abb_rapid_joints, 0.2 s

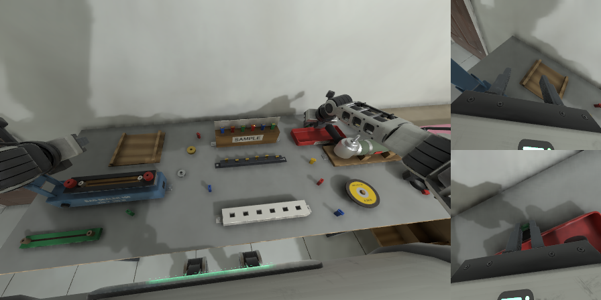R joints 54 48 -63 54 59 -47 -158, 610 -458 29, 50 -12 -86, -22 -98 1, 17. L joints 13 88 -35 135 15 -68 -88, 426 398 193, 74 35 -57, 42 -91 0, 60. Torso joints 431. Base. Head -6 52. Camera 115 -8 516, 61 -6 -79, -10 -99 0
T_ROB_R: MoveAbsJ [53.7,47.7,-62.5,54.4,59.2,-46.6,-158.2], vmax, fine, tool0;
T_ROB_R: g_MoveTo 16.9;
T_ROB_L: MoveAbsJ [13.5,88.1,-35.4,135.0,15.1,-68.1,-87.8], vmax, fine, tool0;
T_ROB_L: g_MoveTo 60.2;
Set_torso [430.5];
Set_base [0.0,0.0,0.0];
Set_head [-5.9,52.0];

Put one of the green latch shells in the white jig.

T_ROB_R: MoveAbsJ [54.1,48.4,-62.4,55.7,59.1,-47.5,-157.7], vmax, fine, tool0;
T_ROB_R: g_MoveTo 0.0;
T_ROB_L: MoveAbsJ [13.5,88.2,-35.4,135.0,15.1,-68.0,-87.8], vmax, fine, tool0;
Set_base [-0.1,0.0,0.0];
